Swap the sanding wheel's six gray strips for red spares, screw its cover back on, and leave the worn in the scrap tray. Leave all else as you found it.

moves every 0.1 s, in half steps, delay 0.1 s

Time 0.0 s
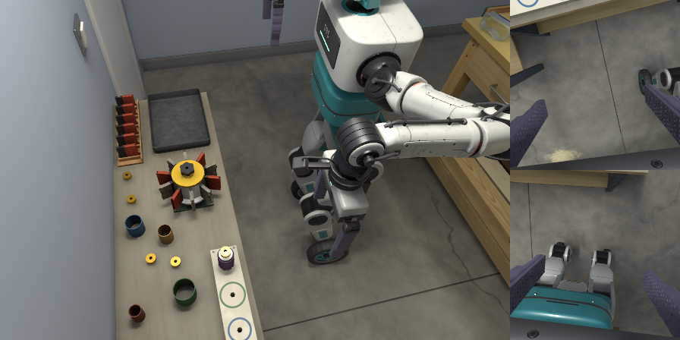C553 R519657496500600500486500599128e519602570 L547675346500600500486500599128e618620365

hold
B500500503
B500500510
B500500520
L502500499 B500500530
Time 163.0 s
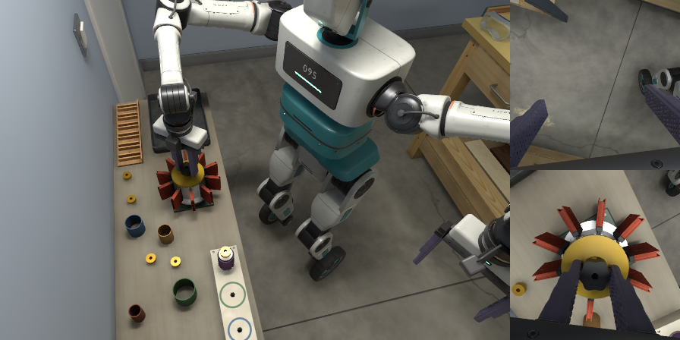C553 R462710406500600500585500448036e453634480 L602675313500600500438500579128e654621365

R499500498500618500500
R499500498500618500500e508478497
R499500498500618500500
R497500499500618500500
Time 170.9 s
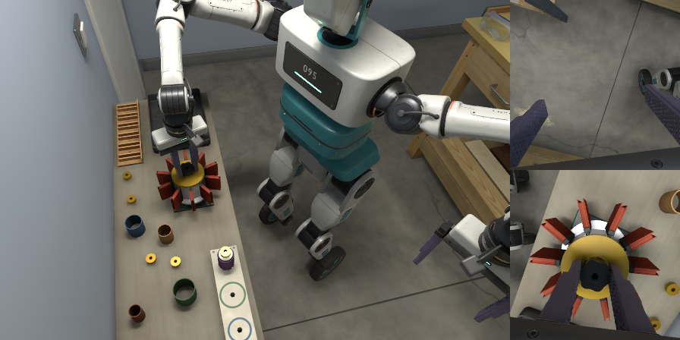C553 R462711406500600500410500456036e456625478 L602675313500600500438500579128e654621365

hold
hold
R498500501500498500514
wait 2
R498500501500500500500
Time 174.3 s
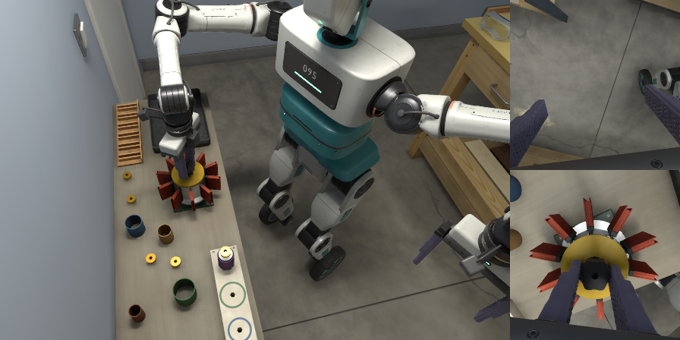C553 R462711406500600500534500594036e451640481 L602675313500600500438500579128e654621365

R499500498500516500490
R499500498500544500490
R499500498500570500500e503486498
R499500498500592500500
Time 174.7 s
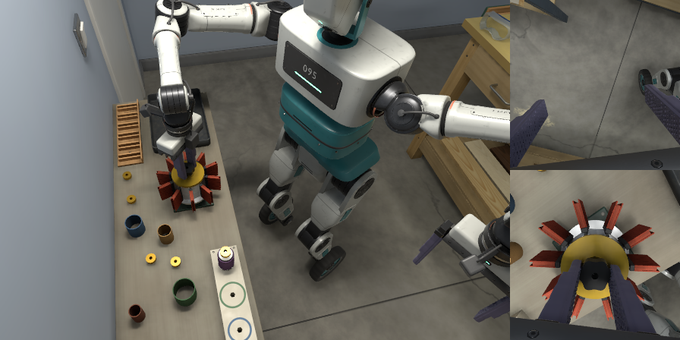C553 R462711406500600500548500588036e451639480 L602675313500600500438500579128e654621365

R499500498500604500500
R499500498500606500500
R499500498500606500500
R499500498500606500500
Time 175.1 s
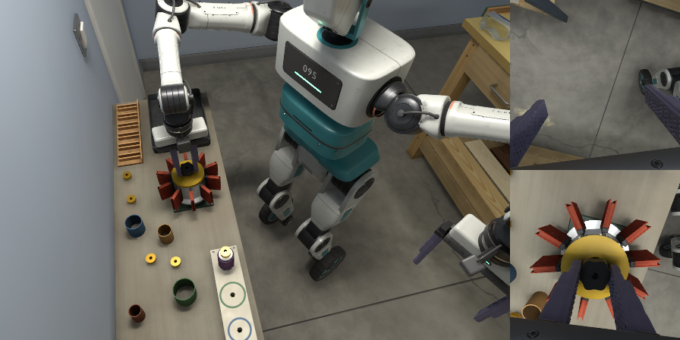C553 R462711406500600500597500524036e452637480 L602675313500600500438500579128e654621365

R499500498500606500500
R499502498500606500500e505484497
R499502498500608500500
R499502498500608500500
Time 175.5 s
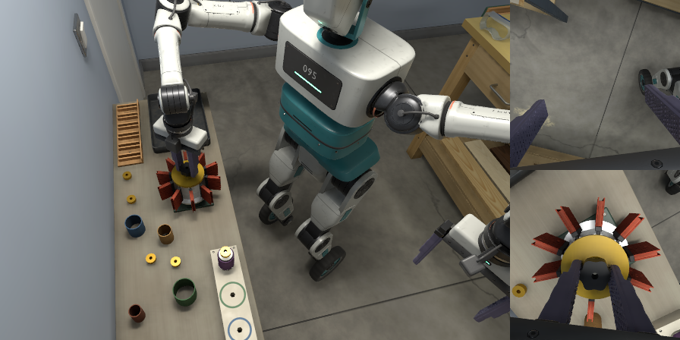C553 R462711406500600500585500447036e453635480 L602675313500600500438500579128e654621365

R499502498500606500500
R499502498500606500500
R499502498500598500500
R499502498500582500500e505484497
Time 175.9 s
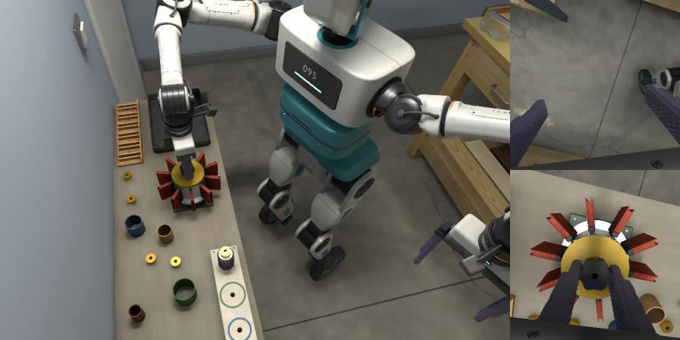C553 R462711406500600500521500402036e454632480 L602675313500600500438500579128e654621365

R499502498500568500500
R499502498500558500500
R499502498500552500500
R499502498500552500500
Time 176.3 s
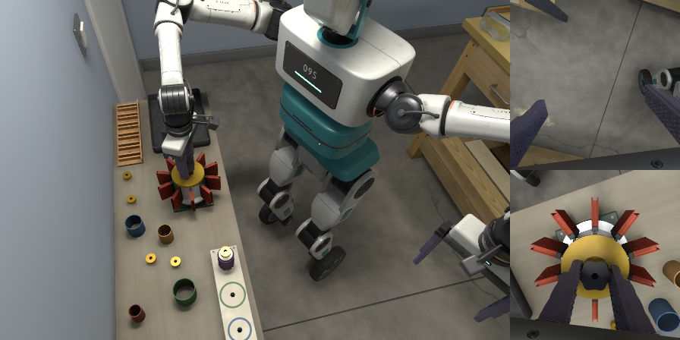C553 R462711406500600500472500404036e454629479 L602675313500600500438501579128e654621365

R499502498500552500500
R499502498500554500500
R499502498500544500500
R499502498500524500500
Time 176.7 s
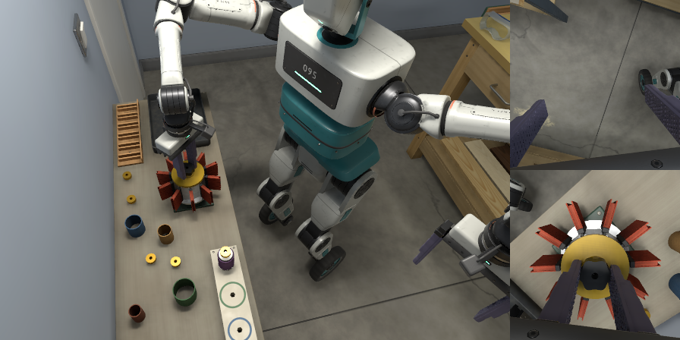C553 R462711406500600500441500419036e455628479 L602675313500600500438500579128e654621365

hold
hold
R499502498500508500520
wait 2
R499502498500506500500
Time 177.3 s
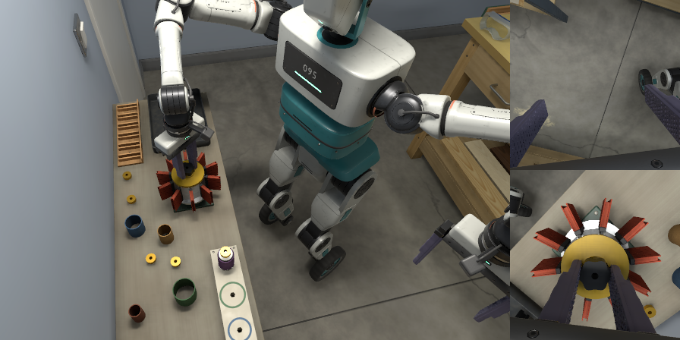C553 R462711406500600500437500422036e455628479 L602675313500600500438500579128e654621365

hold
hold
R501494502
R500474500
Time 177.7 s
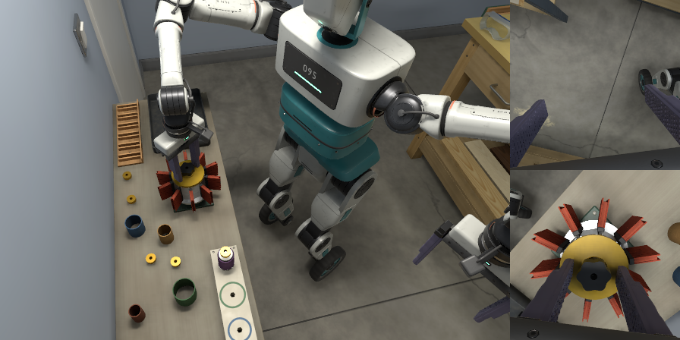C553 R462711406500600500435500424056e455628479 L602675313500600500438500579128e654621365

R499450503
R504426514
R509412530
R519422556
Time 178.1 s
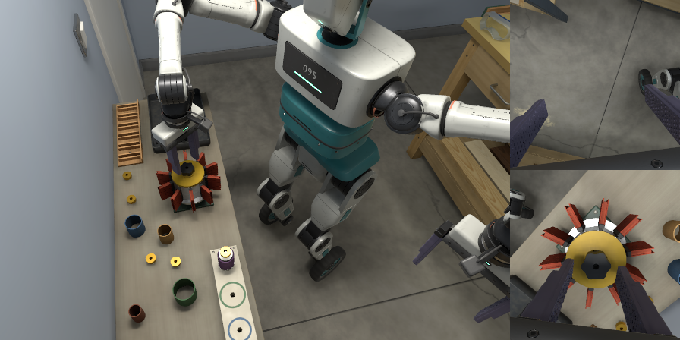C553 R462703406500600500435500424056e456623481 L602675313500600500438500579128e654621365

R525444581
R529460595e503474591
R530470599
R533474600
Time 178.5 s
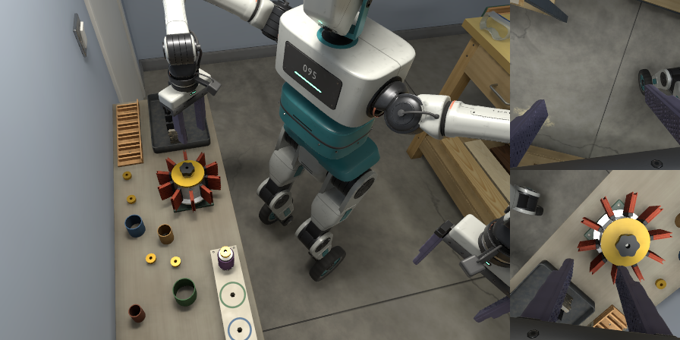C553 R467687423499600499435499424056e456616498 L602675313500600500438500579128e654621365

R531474597
R524480579
R518488555
R510494527
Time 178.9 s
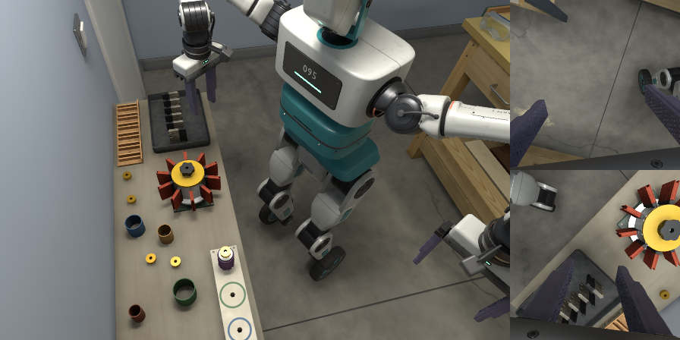C553 R473682443499600499435499424056e458616517 L602675313500600500438500579128e654621365

hold
hold
hold
hold
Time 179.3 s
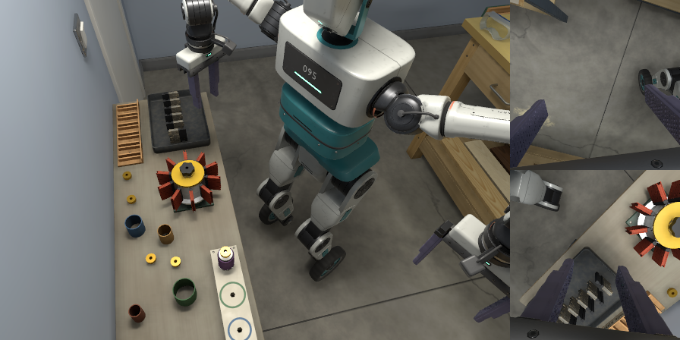C553 R474681447500600500435500424056e458616520 L602675313500600500438500579128e654621365

hold
hold
hold
hold
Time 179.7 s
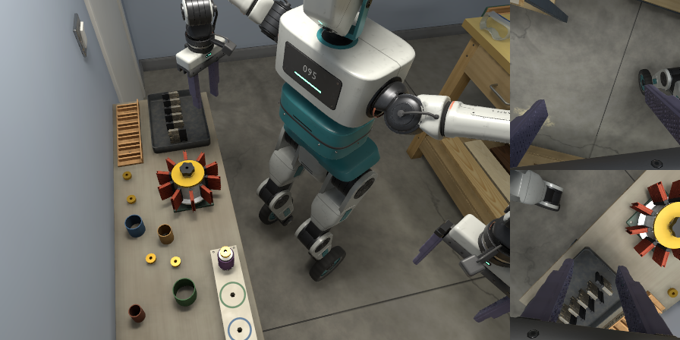C553 R474681447500600500435500424056e458616520 L602675313500600500438500579128e654621365

hold
hold
hold
hold
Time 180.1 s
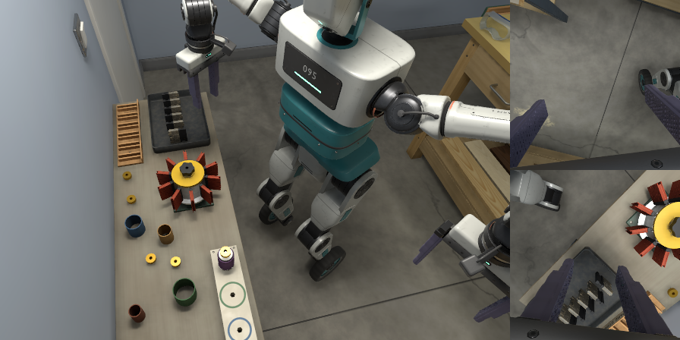C553 R474681447500600500435500424056e458616520 L602675313500600500438500579128e654621365

done
